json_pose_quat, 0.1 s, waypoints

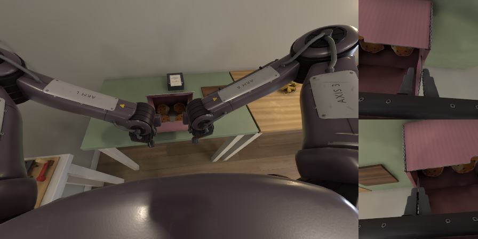R 479 -106 151, 78 -1 -62, 3 100 3, 2. L 480 101 154, 79 1 -62, -3 100 -2, 16. Base. Head -6 57. Camera 125 -7 645, 53 -5 -84, -10 -100 0
{"right": {"position": [0.479, -0.106, 0.151], "rotation": [0.434, 0.022, 0.900, 0.006], "gripper": 0.002}, "left": {"position": [0.480, 0.101, 0.154], "rotation": [0.438, -0.016, 0.899, -0.003], "gripper": 0.016}, "base": [0.000, 0.000, 0.000], "head": [-0.098, 1.000]}

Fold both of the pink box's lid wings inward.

{"right": {"position": [0.480, -0.106, 0.151], "rotation": [0.437, 0.022, 0.899, 0.002], "gripper": 0.000}, "left": {"rotation": [0.437, -0.016, 0.899, -0.006]}, "head": [-0.088, 1.001]}
